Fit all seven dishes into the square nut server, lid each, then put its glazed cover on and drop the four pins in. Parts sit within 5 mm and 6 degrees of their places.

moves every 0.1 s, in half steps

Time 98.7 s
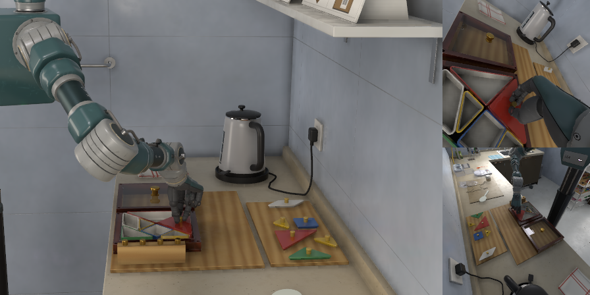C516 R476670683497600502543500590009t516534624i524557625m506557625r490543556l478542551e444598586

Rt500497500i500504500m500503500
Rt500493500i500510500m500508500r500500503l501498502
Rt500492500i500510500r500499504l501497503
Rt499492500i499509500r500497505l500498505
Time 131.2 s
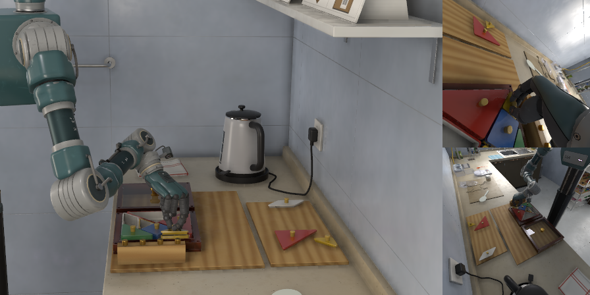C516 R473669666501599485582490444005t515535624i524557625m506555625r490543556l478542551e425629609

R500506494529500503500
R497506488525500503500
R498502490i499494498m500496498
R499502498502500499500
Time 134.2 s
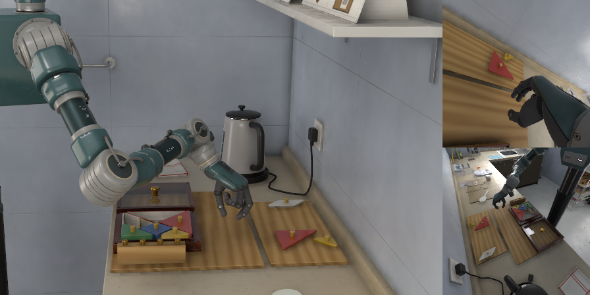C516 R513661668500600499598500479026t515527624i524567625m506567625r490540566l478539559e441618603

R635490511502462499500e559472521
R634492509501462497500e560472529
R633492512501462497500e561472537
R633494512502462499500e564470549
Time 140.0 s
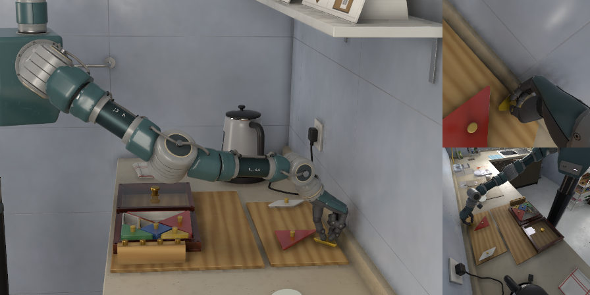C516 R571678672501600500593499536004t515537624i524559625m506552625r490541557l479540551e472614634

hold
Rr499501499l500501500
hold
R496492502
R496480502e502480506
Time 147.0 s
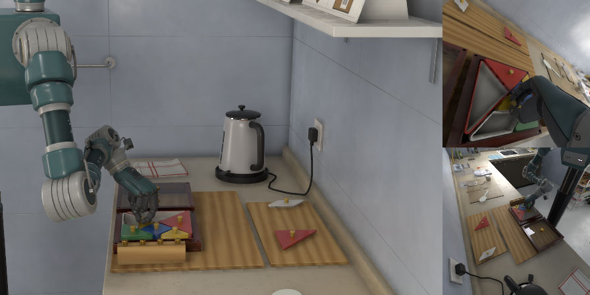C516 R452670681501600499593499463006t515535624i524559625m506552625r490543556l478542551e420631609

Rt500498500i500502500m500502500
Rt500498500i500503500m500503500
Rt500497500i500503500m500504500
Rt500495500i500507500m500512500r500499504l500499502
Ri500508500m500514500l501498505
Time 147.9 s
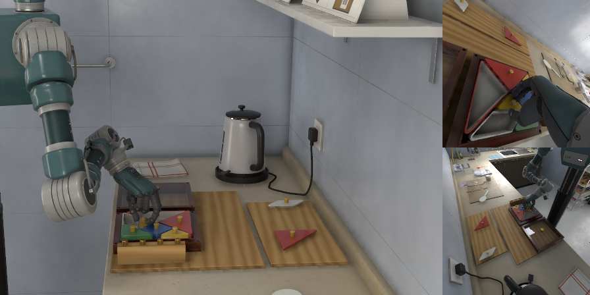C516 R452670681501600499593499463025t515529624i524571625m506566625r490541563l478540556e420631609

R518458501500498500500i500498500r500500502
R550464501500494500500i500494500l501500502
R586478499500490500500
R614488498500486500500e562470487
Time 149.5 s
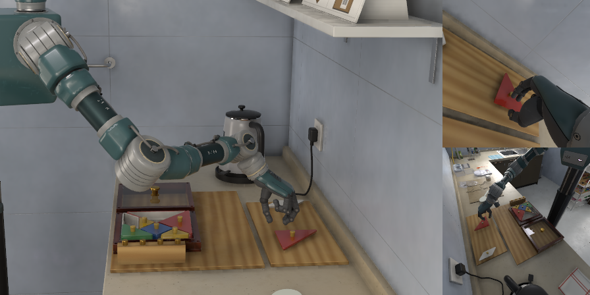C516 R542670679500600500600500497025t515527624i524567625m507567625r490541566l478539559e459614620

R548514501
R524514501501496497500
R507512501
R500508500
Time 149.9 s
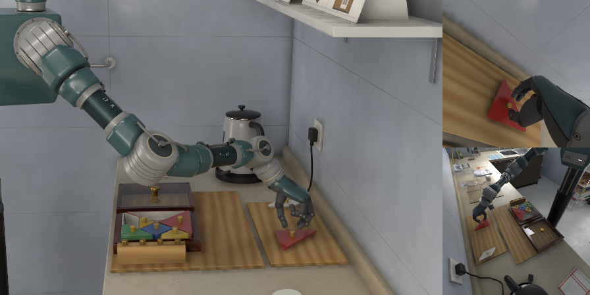C516 R549672679500600501600500500025t515527624i524567625m507567625r490541566l478539559e461613624

hold
hold
hold
hold
R496510502
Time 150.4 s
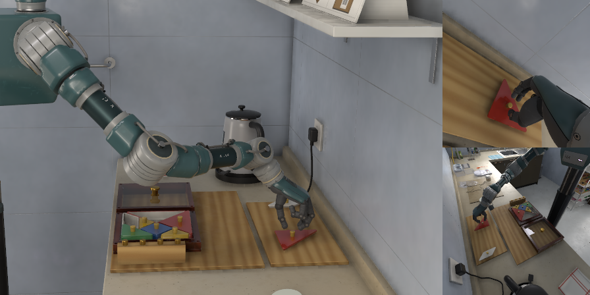C516 R549673679500600501600500500025t515527624i524567625m507567625r490541566l478539559e461613625

R498522501
R498528501
R499522503
hold
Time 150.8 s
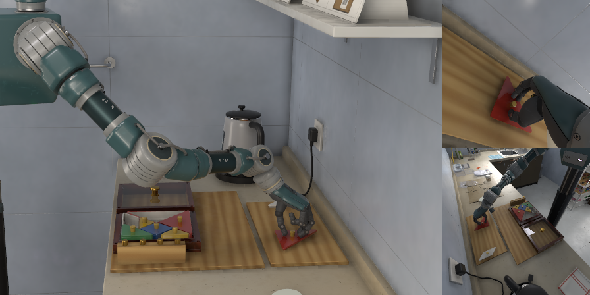C516 R550678679500600501600500500025t514527624i524567625m507567625r490541566l478539559e461614626

R496502502
Rt501502500m499498500
Rt501507499i500498500m499496499r500500498l501501498
Rt502511497i499496499m499495498r500500497
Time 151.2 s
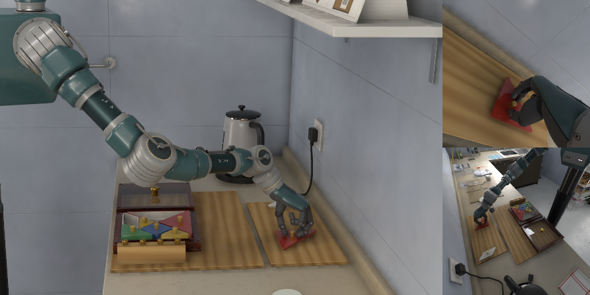C516 R549678679500600501600500500019t515531624i524566625m506564625r490541564l479539558e461614627

Ri499495499m500495498r500500497l501501497
Rr500500497
Rt500504499r500500497l500500498
R498496501r500500497l500500498
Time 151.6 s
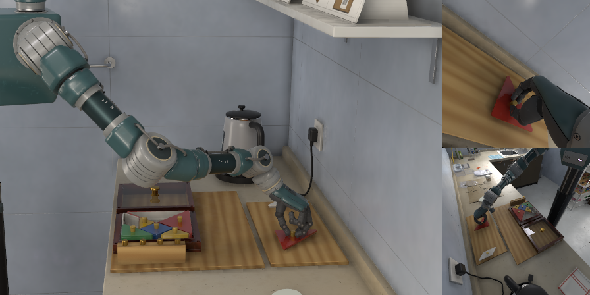C516 R549678679500600501600500500010t516536622i523562624m506560623r490541561l479540555e460615627

R498484501t500504500i500499500m500499500l500500498
R500470500i500498500r500501497l500501498
R498458501t500501500l500501498
R498458501m500499501r500501498l500501498
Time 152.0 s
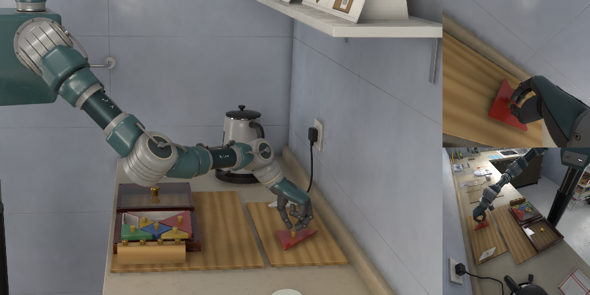C516 R549672679501600501600499500006t516539622i523560624m506560623r490541558l478541552e461613625

R497472503t500501500r500501498l500501498
Rt499495503i501502502m500502502r500499509l501498507
Rt499497502i501499501m500498501
Rt500500502i501497501m500497501r500499507
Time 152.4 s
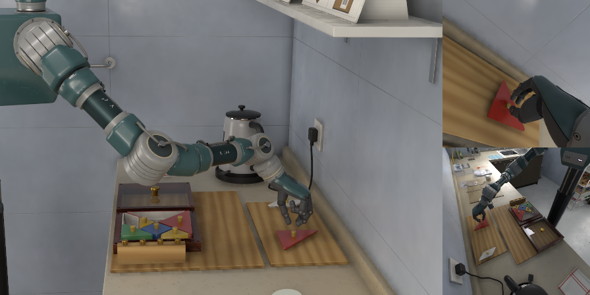C516 R550670679500600501600500500009t515536624i524560625m506559625r490540565l479539558e461613624

Rt500504500i500495500m500495500l500500502
Rt500504500i500495500m500495500
Rt500501500i500498500m501500500
R498504501t500491500i500507500m500508500
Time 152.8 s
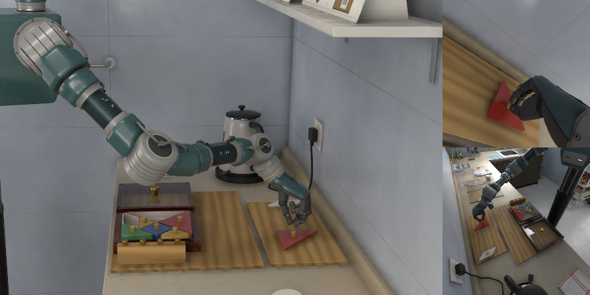C516 R549670679500600501600500500002t515539624i524556626m507555625r490540566l479539559e461613624

R498512501t500487500i500511500m500512500
R496514502t500490500
R496512502m500505500
R496506502
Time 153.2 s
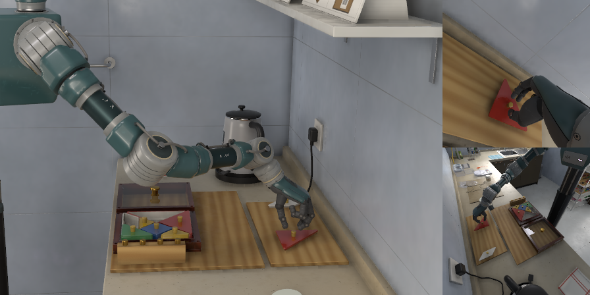C516 R549673679500600501600500500024t515528624i524566626m506566625r490540566l479539559e461613625

hold
hold
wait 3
R500508500
R502520499
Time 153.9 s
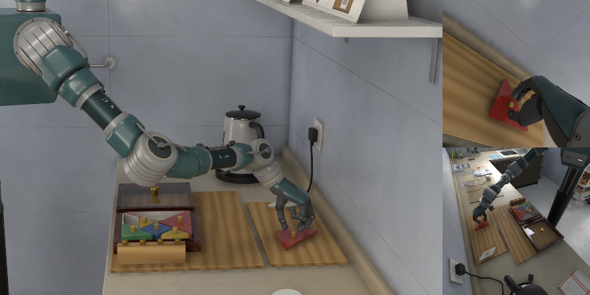C516 R550674679500600501600500500025t515527624i524567626m506567625r490540566l479539559e461614625

R502524499
R500520500
R498510501500500500500
hold
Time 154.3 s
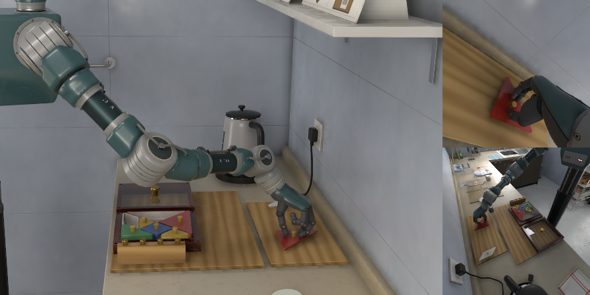C516 R550678679500600501600500500025t515527624i524567626m506567625r490540566l479539559e461614627

hold
Rt500503500i500496500m500497500
Rt500505500i500494500m500495500
Ri500494500m500495500
Rt500505500i500494500m500495500
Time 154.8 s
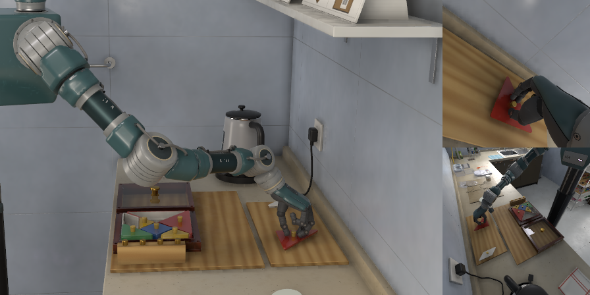C516 R550678679500600501600500500017t515531624i524562626m506563625r490540566l479539559e461614627

Rt500505500i500494500m500495500
Rt500505500i500494500m500495500
Rt500505500i500493500m500495500
Rt500500499i499498499m500495500
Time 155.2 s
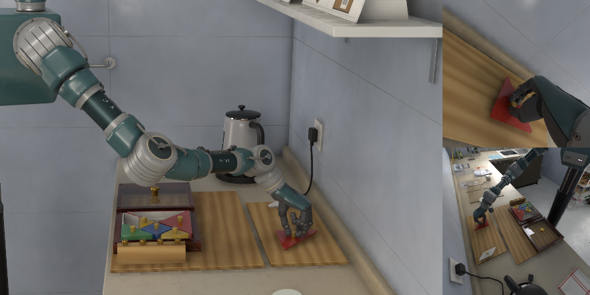C516 R550678679500600501600500500008t515534625i525556627m506556625r490540566l479539559e461614627

Rt500500499m500495500
Rt500506498i499494498m500499499
Rt501512497i499492498m500499498r500500499l500500499
Rt501516496i498491498m500497498r500500497l500500497
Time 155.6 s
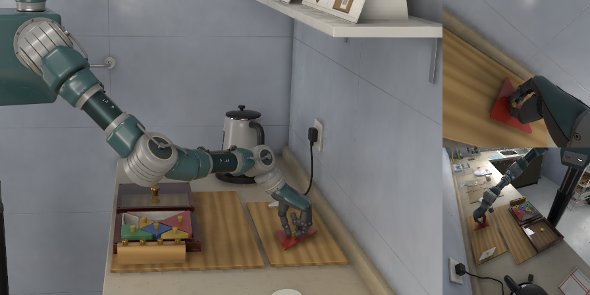C516 R550678679500600501600500500006t515534624i524555626m506555625r490540566l479539559e461614627

R496500500i498491497m499495498l501500497
R496488500r500500497
R496474500r500500497l501501498
R498458501t502513496m500495497l500500498
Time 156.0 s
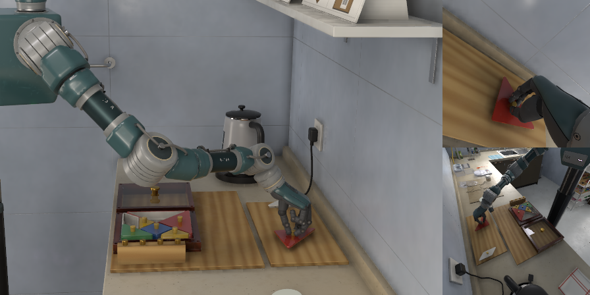C516 R550676679500600501600500500004t513536624i525554626m506554625r490540562l479540556e461614626

R498456501t504513496i497491497r500500497l500500498
R498470501t504512497m500496498l500500498
Rt504513496r500501497l500501498
Rl500501498
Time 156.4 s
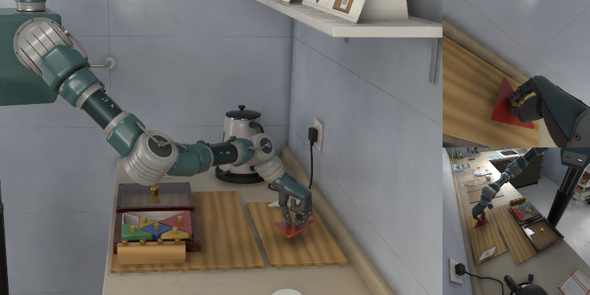C516 R550670679500600500600500500004t514535625i525555627m506554625r490540559l479540553e461613625

Ri497490496
R494496502500498500500r499501498l500501499
R481488506500488500500
R463482509500476500500
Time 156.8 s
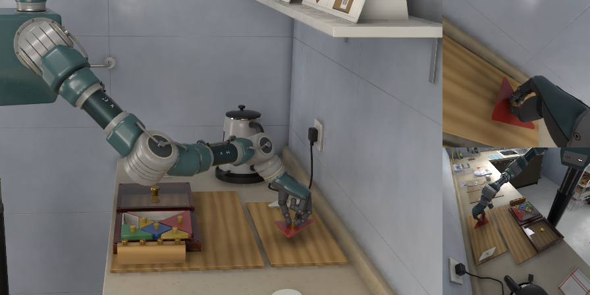C516 R549670679500600501600500503004t514536625i525555626m506554625r490541556l478541551e461613623

R442480511501462497500r500502499
R426480516501452497500
R416482518501446497500e480478432
R415482520501442497500
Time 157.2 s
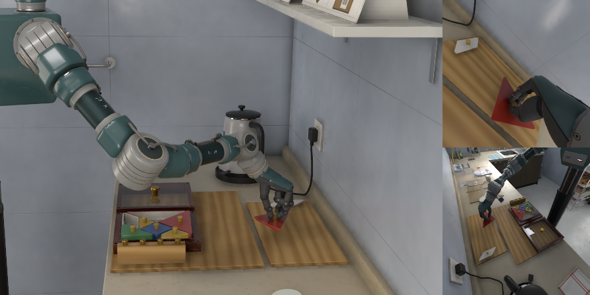C516 R536666682502600501594498534004t514536625i525555626m506554625r490543556l478541551e456610611

R415484518501440497500
R415486518501440497500
R415484518502442499500
R413484519502442499500
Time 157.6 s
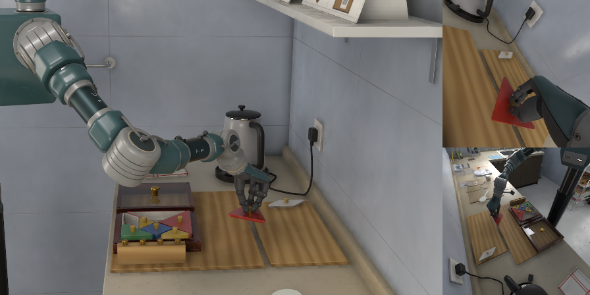C516 R519663685503600502573496569004t514536625i525555626m506554625r490543556l478541551e453604600

R413486519502440499500
R413486521502440499500
R415486520502440499500
R415486520502440499500
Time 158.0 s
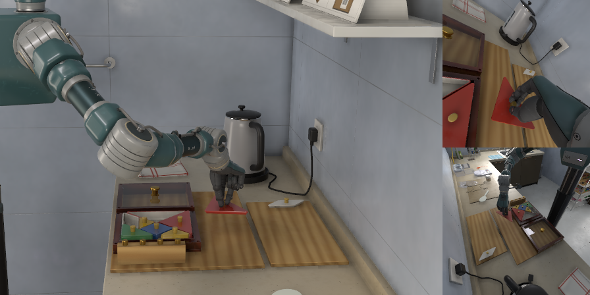C516 R501660689503600504538495592004t514536625i525555626m506554625r490543556l478541551e453598594

R415486520503440501500
R415488520503442501500
R415492520503442501500
R415496520503440501500
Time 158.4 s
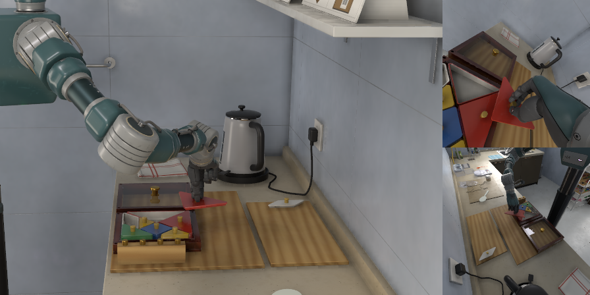C516 R485658693501600507498493600004t514536625i525555626m506554625r490543556l478541551e453596593

R413502521503440501500
R415506520503442501500
R421514518503446501500
R431518516501452502500
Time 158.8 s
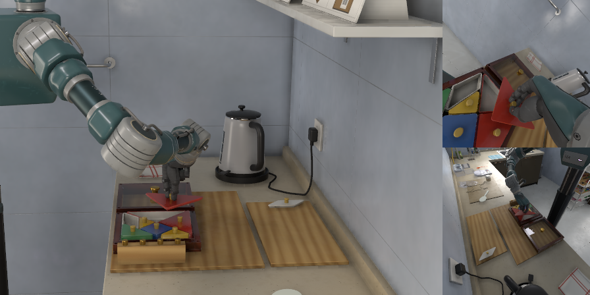C516 R468660696498600509459491591004t514536625i525555626m506554625r490543556l478541551e455599597

R447518513501464502500
R464514508501476502500t505513496i497489496
R478514505500486500500
R486516504500492500500
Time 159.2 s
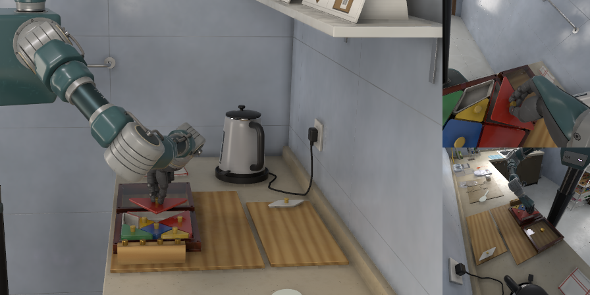C516 R460663698496600508442491581004t515536625i525555626m506554625r490543556l478541551e455603601

R493516503
R496512502
R498506501
hold
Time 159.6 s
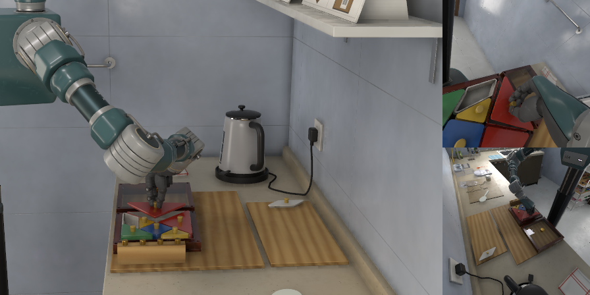C516 R459666698496600508441491580004t515536625i525555626m506554625r490543556l478541551e455604601

hold
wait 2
R498500501500492500500
R500504500502486499500e509496507
R498510501
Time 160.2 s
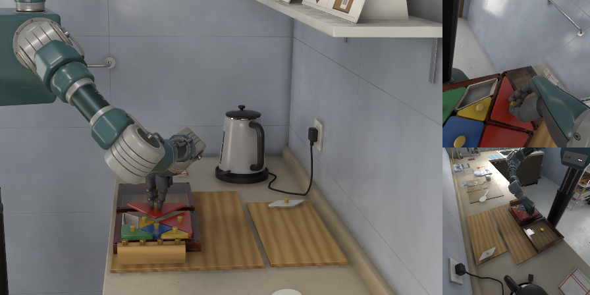C516 R459666698495599509437490577004t515536625i525555626m506554625r490543556l478541551e456604602

R497512499499496498500
R497508493
R499504487
R500506494488500498500
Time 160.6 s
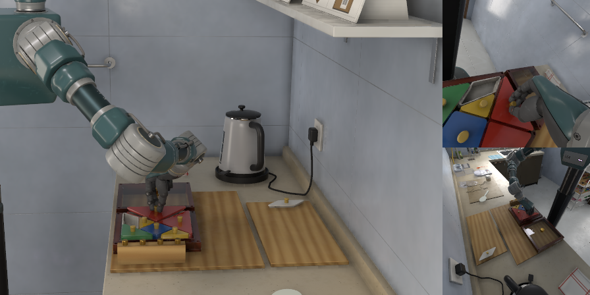C516 R460668697496600508436491576004t515535625i525555626m506554625r490543556l478541551e456604602

R498510505480500498500
R498506512482500499500
R498502510
R496502506
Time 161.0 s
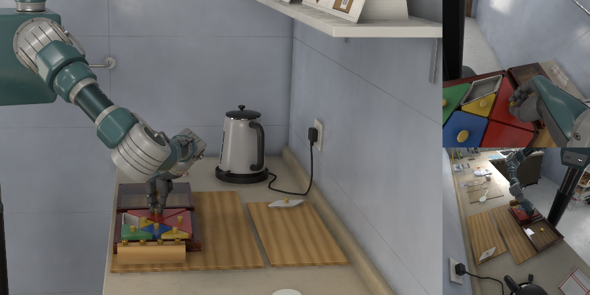C516 R460670698496600498436499577004t515535625i525555627m506554625r490543556l478541551e458605606

R496504502t502513496i496488496m500497499
hold
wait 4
Rt502507498i499494498m500498499
Rt500499500i500499500m500499500
